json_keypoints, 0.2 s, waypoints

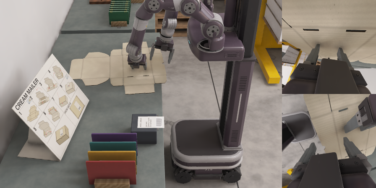R 304 21 57, 23 0 -97, 97 -1 23, 94. L 423 39 21, -8 -57 -82, 99 -15 0, 61. Base. Camera 357 1808 1103, 3 -81 -58, -100 -1 -3
{"right": {"points": [277.4, 21.4, 173.6, 248.9, 21.4, 43.8, 360.0, 20.7, 69.5]}, "left": {"points": [433.4, 107.4, 119.2, 463.1, 33.5, 20.8, 383.3, 45.4, 20.8]}, "base": [0.0, 0.0, 0.000]}

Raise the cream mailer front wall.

{"right": {"points": [277.7, 21.2, 173.5, 249.3, 21.3, 43.8, 360.4, 20.6, 69.5]}, "left": {"points": [427.3, 105.8, 113.7, 455.6, 31.9, 14.7, 375.6, 44.5, 15.6]}}
